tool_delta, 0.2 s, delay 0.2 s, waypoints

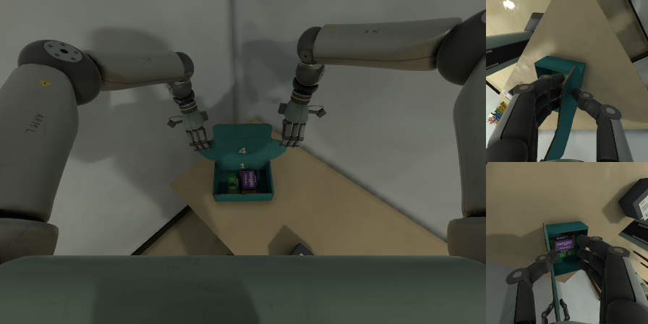R 158 517 430, -12 96 -27, 8 -26 -96, 31, tips 0 -24 144, 23 24 147, 0 24 147, -23 24 147. L -156 580 452, 22 91 -35, 2 36 93, 14, tips 0 16 145, 23 -13 146, 0 -15 146, -23 -14 146. Base. Head 0 57. Camera 775, 0 84 54, 100 0 0

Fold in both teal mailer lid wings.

R498460522490494499491t500503501i500493500m500494500r500494500 L500499499500500500488t500494500i500508500m500506500r500507500 B500500500
